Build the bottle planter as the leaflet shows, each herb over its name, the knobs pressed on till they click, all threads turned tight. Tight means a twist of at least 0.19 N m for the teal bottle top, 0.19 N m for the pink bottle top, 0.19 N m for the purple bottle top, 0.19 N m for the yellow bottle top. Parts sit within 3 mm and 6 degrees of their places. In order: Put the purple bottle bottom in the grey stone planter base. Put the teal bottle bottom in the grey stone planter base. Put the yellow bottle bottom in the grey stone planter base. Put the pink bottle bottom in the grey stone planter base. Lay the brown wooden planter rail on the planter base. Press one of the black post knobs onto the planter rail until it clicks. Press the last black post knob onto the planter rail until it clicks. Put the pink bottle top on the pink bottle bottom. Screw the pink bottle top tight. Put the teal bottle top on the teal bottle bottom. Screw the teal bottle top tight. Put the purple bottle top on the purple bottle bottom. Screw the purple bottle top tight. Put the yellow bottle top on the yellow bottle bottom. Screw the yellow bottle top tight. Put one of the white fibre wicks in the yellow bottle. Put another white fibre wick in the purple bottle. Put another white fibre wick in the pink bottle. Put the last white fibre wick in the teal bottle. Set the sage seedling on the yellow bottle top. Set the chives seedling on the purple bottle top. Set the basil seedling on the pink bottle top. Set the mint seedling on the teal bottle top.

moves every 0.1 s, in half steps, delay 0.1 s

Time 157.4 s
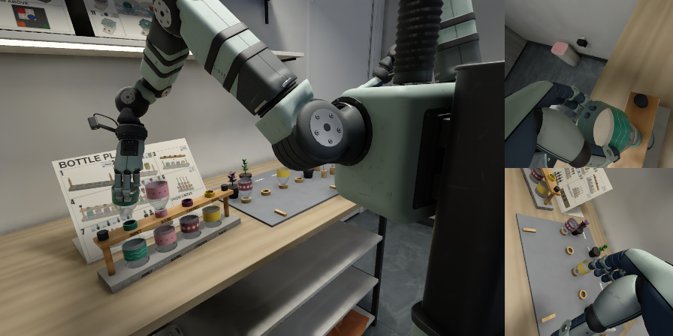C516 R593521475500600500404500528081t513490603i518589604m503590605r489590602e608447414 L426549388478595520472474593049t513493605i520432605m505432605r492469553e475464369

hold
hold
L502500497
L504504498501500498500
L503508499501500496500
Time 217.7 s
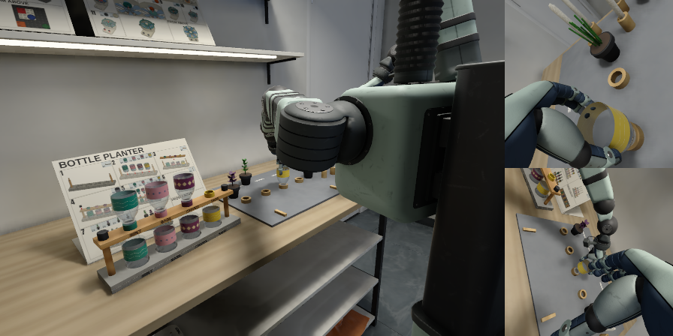C516 R594521475500600500404500528081t513490603i518589604m503590605r489590602e608447414 L530582519501600499466500406052t513495605i520431605m505431605r492466555e518507430

Li499508499m500508499
Lr500500498
Lr500502499
hold
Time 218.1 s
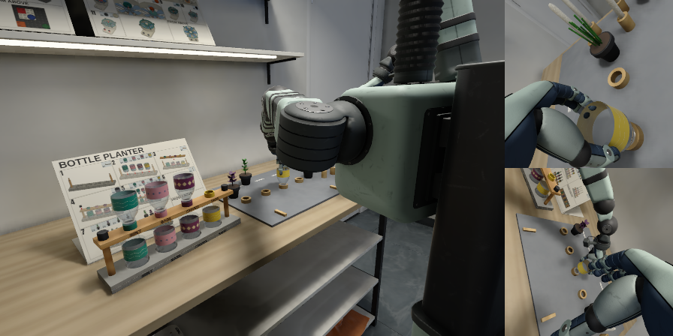C516 R594521475500600500404500528081t513490603i518589604m503590605r489590602e608447414 L530582519501600499466499406049t513493605i520431605m505432605r492466552e518507430

hold
Lr500502501
Lt500485499
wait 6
L501498496502498501500e490500500
Le486500500
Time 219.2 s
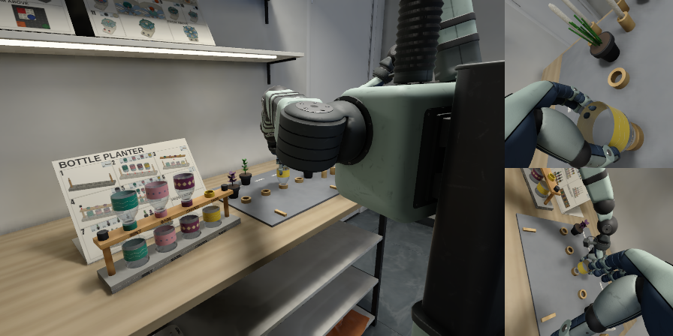C516 R594521475500600500404500528081t513490603i518589604m503590605r489590602e608447414 L530582519501600499466500406049t513493605i520431605m505432605r492469553e517506429

L498498496500500500500
Le483512500
hold
L499494494e483510500
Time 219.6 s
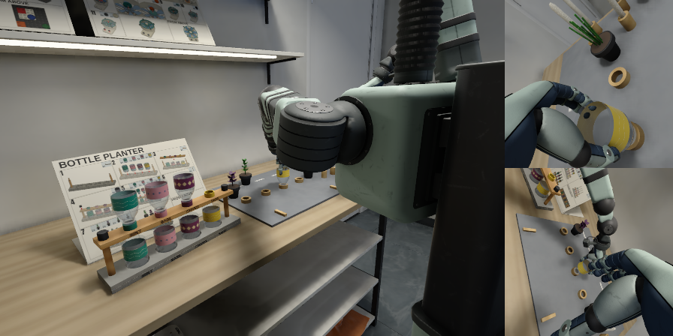C516 R594521475500600500404500528081t513490603i518589604m503590605r489590602e608447414 L530582519500600500467500406049t513493605i520431605m505432605r492469553e515507429

L501470496500496500500
L498442496501490498500
L499432497499480497500
L499438494498468496500
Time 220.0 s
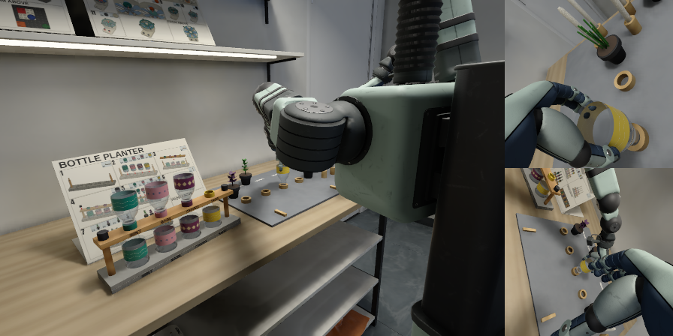C516 R594521475500600500404500528081t513490603i518589604m503590605r489590602e608447414 L530576519501600500470500405049t513493605i520431605m505432605r492469553e512503428

L499442494498464496500
L499442494498464499500
L499444494498464499500
L497442493499464497500
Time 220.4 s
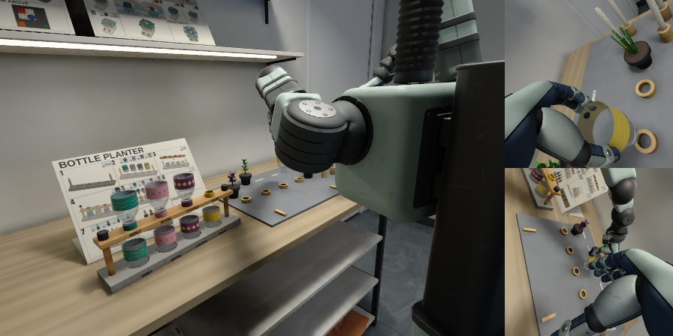C516 R594521475500600500404500528081t513490603i518589604m503590605r489590602e608447414 L530562518503600499498499400049t513493605i520431605m505432605r492469553e517492425

L494442491501464496500
L493444488498464496500
L491446484498466496500
L489446480499466497500
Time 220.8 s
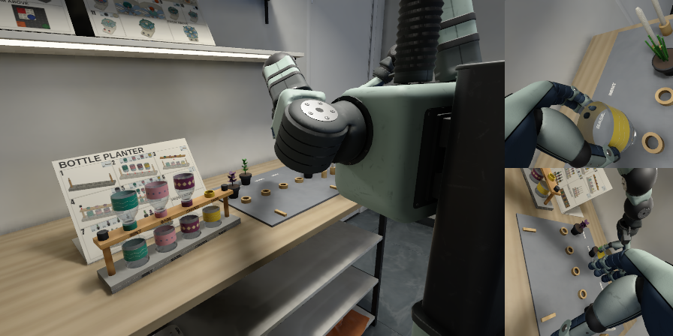C516 R594521475500600500404500528081t513490603i518589604m503590605r489590602e608447414 L529551517506600499522498402049t513493605i520431605m505432605r492469553e520487424

L483448476501464498500
L480452469501464496500
L474462463501464496500
L471468458501464496500
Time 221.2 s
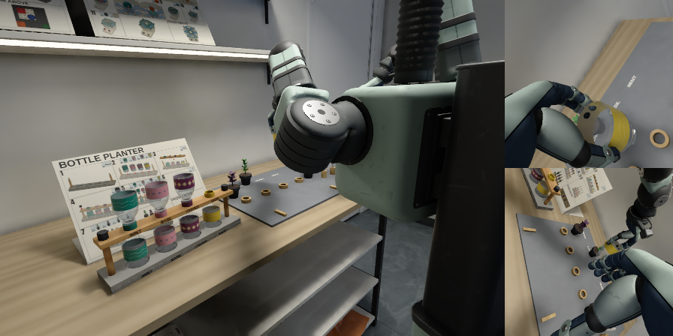C516 R594521475500600500404500528081t513490603i518589604m503590605r489590602e608447414 L526541513509600501546497411049t513493605i520431605m505432605r492469553e523480420

L470476455499464497500
L467482453501464498500
L467490453501464498500
L466494450502464497500
